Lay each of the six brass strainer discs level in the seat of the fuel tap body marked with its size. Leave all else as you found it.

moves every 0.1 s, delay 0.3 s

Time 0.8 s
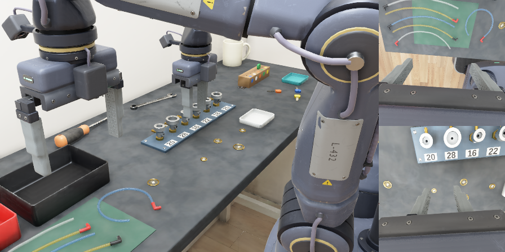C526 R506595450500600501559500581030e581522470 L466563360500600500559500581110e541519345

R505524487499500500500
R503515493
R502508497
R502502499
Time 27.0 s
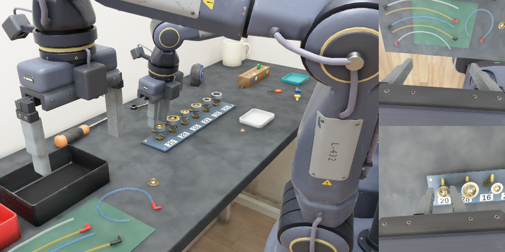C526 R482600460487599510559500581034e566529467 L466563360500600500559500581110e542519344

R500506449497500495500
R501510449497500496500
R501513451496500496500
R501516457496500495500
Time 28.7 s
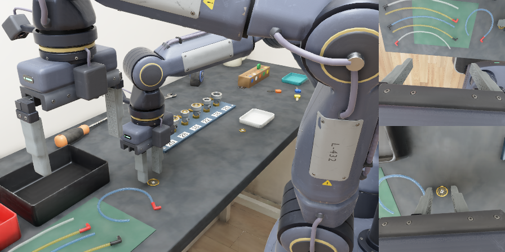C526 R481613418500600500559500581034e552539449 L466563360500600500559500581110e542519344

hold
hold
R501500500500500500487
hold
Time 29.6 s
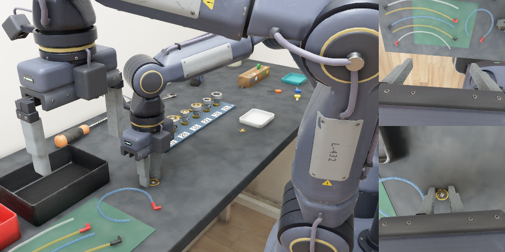C526 R481615418500600500559500581024e551539449 L466563360500600500559500581110e542519345

R504487506
R507479515
R512476527501500501500
R516476539e522482526
R519479544501500502500e524482529
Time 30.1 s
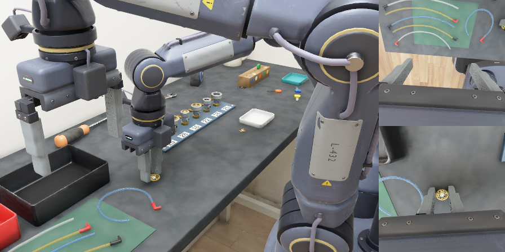C526 R482610421500600500559500581024e554537451 L466563360500600500559500581110e542519344

R519483544
R519485545501500501500
R519487545501500501500
R519488545502500501500
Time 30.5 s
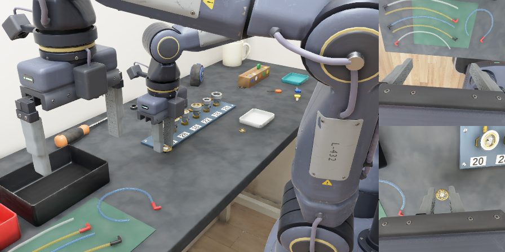C526 R490602439498600501559500581024e564529462 L466563360500600500559500581110e542519344

R519489546502500501500
R519491547501500502500
R519492548501500502500
R520492547
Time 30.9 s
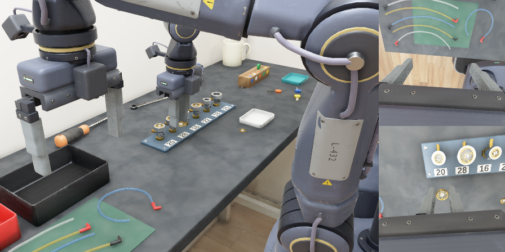C526 R497597458496600503559500581024e576524471 L466563360500600500559500581110e542519345

R519493545501500501500
R520494547502500501500
R520496547502500501500
R520497547501500501500
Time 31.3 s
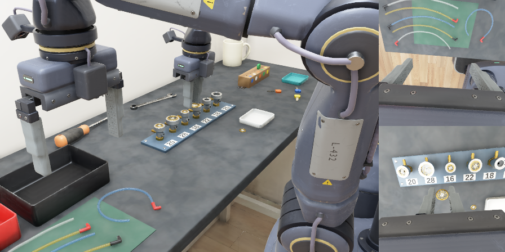C526 R505594478493600504559500581024e587522478 L466563360500600500559500581110e541519345

R519499547501500502500
R519501547
R519504545501501502500
R516507538502501502500
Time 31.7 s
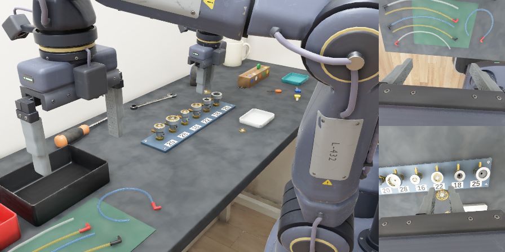C526 R513593498491599506558500581024e595521482 L466563360500600500559500581110e541519345

R513509528
R507510516
R503507506
R502503502
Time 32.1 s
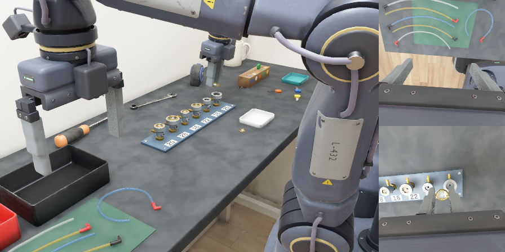C526 R520596515489599508559500581024e599522485 L466563360500600500559500581110e541519345

hold
hold
hold
R500507500
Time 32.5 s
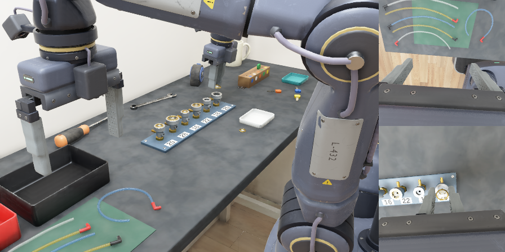C526 R521598516489599508559500581024e599522486 L466563360500600500559500581110e542519345

R500513500
R500513501
R500508500
R501504500
R501502500
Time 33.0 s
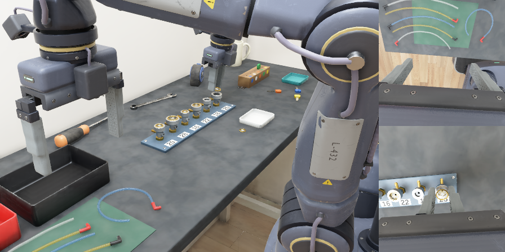C526 R521600516489599508559500581024e598522486 L466563360500600500559500581110e542519345

hold
R501500499
R502500499
R503500498
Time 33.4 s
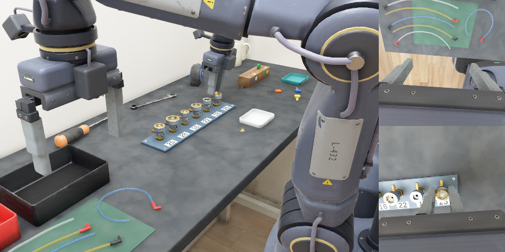C526 R520603517489599508559500581024e598523487 L466563360500600500559500581110e542519345

R502500499
hold
hold
R501500500500499500510
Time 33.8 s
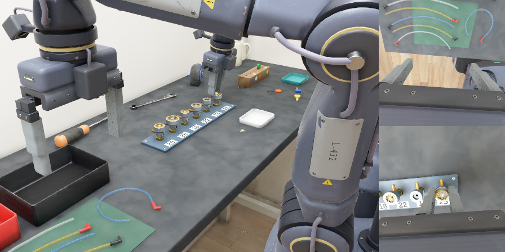C526 R521603516489599508559500581024e598523486 L466563360500600500559500581110e542519345

hold
hold
hold
hold
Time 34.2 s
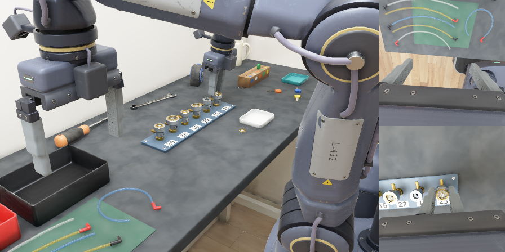C526 R521603516489599508558500581024e598523487 L466563360500600500559500581110e542519345

hold
hold
hold
R503492495
R506486488
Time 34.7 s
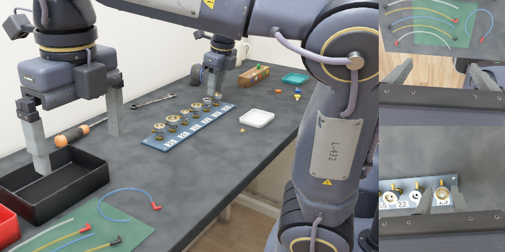C526 R521603516489599508558500581034e598523487 L466563360500600500559500581110e542519345

R511487474499500499500
R516492462498500497500
R518499456497500496500
R519504454497500496500
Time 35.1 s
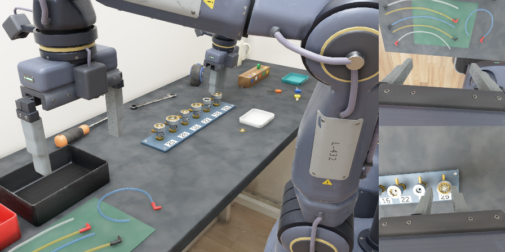C526 R523599511490599507558500581034e602521484 L466563360500600500559500581110e542519344

R519510455497500496500
R518513458497500496500
R517517462497500496500
R514518469497501497500
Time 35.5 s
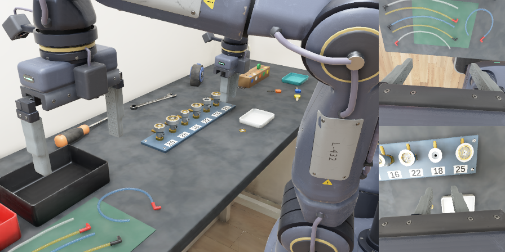C526 R530601492495600504559500581034e607519480 L466563360500600500559500581110e541519345

R508515481
R504511491499500499500
R502506497
hold
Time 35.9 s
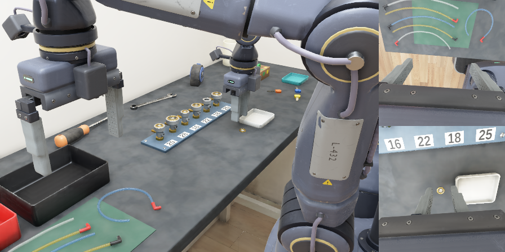C526 R536607479500600501559500581034e608519479 L466563360500600500559500581110e541519345

hold
hold
R501505501500500500492
R501510502
R501511502
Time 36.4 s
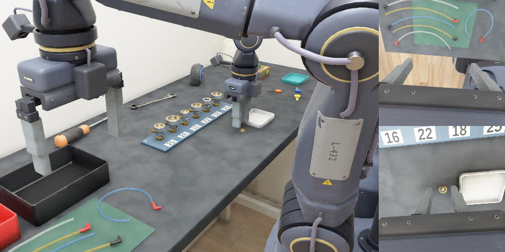C526 R536610478500600500559500581034e607519479 L466563360500600500559500581110e541519345

R501508501
R501505500
R502503500
hold
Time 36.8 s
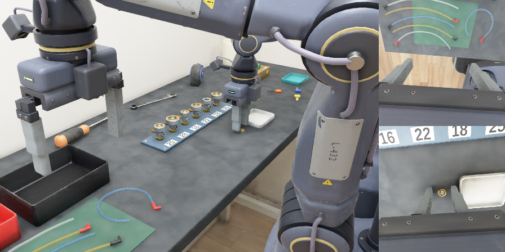C526 R536614479501600500559500581029e605519480 L466563360500600500559500581110e541519345

hold
R501500499500500500488
hold
R501500500
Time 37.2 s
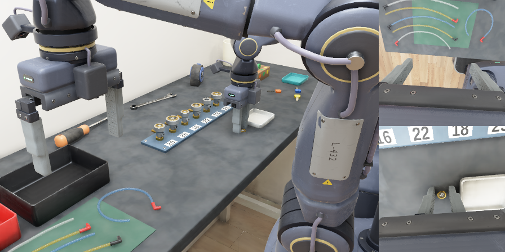C526 R536615479500600500559500581026e605519480 L466563360500600500559500581110e541519345

hold
R500496501
R498488503
R493480509501500502500
R485475518502500504500
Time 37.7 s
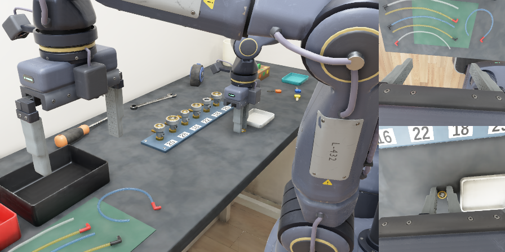C526 R536614479501600500559500581017e605519480 L466563360500600500559500581110e541519345

R480475525503500505500
R477477529504500505500
R474479532504500505500
R473482532504500505500
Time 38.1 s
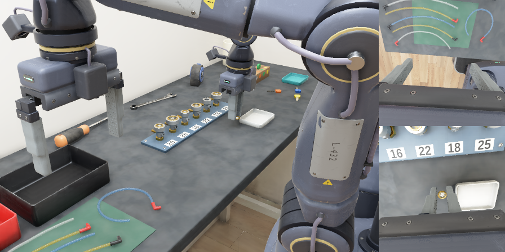C526 R531606484497600502559500581017e606519480 L466563360500600500559500581110e541519345

R474486530504500505500
R477490528504500506500
R482496523503500505500
R490502513
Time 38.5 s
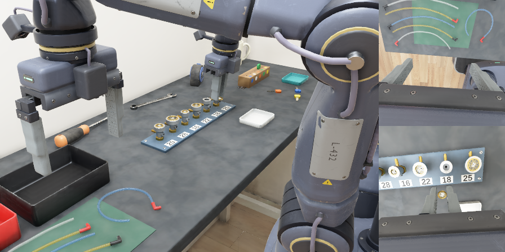C526 R519597499489599508559500581017e600520482 L466563360500600500559500581110e541519345

R496504506501500501500
R499502502
hold
hold
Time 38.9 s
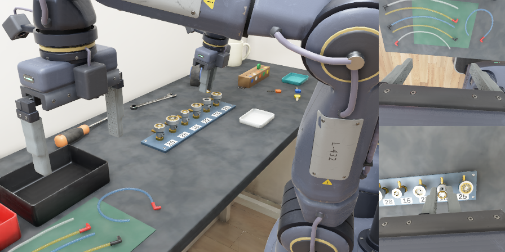C526 R513597506485598511559500581017e597521483 L466563360500600500559500581110e542519345

R501507500
R501513500
R501513500
R501508500
R501504500
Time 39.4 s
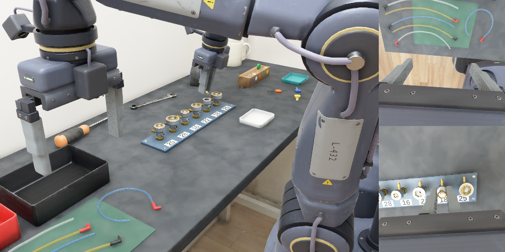C526 R513598506485598511559500581017e596522484 L466563360500600500559500581110e542519344

hold
R501500499
R502500499
hold
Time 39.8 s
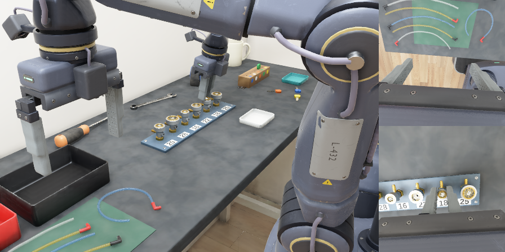C526 R513603506485598511559500581017e595522484 L466563360500600500559500581110e542519345

R502500499
R502500499
hold
hold
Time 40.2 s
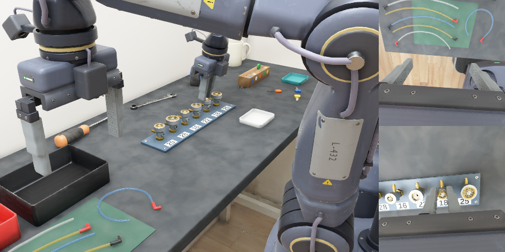C526 R513603506485598511559500581017e595522484 L466563360500600500559500581110e542519345

R501500500500500500510
hold
hold
hold
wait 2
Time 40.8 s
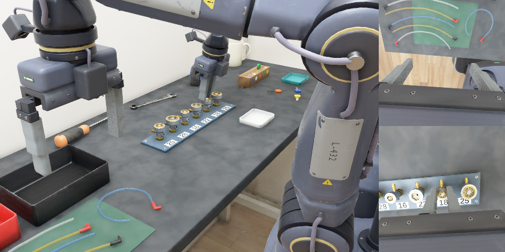C526 R513603506485598511559500581025e596522484 L466563360500600500559500581110e542519345

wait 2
R501491498
R502481498
R506468496
R511462493
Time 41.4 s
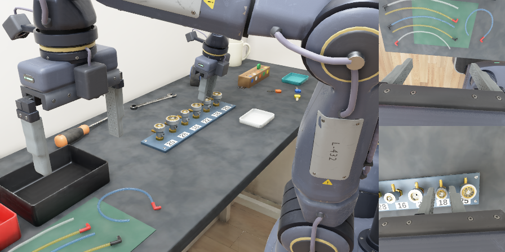C526 R513602506485598511559500581027e596522484 L466563360500600500559500581110e542519345

R516463489
R519471487
R517481489
R512488492
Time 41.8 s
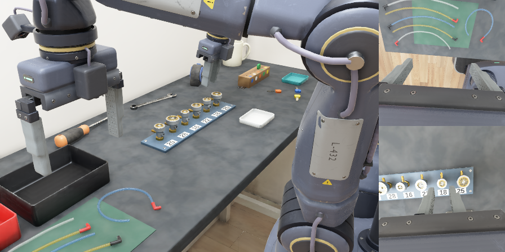C526 R517587503485598511559500581027e603520481 L466563360500600500559500581110e542519344

R507495496
hold
hold
hold
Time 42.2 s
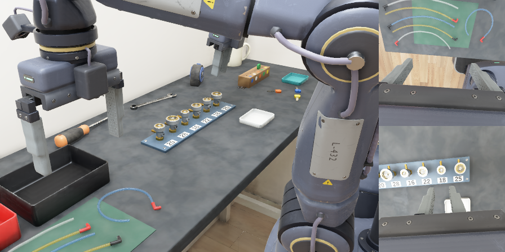C526 R522582499485598511559500581027e608519480 L466563360500600500559500581110e541519345

hold
hold
hold
hold
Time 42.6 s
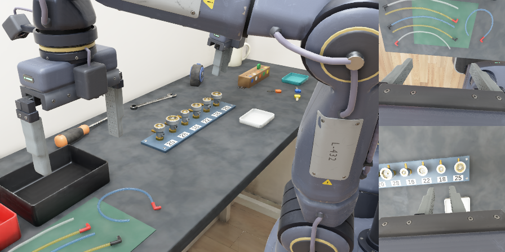C526 R522582499485598511559500581027e608519480 L466563360500600500559500581110e541519345

hold
hold
hold
hold
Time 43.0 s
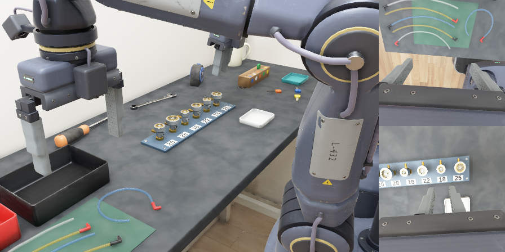C526 R522582499485598511559500581027e608519480 L466563360500600500559500581110e541519345

done
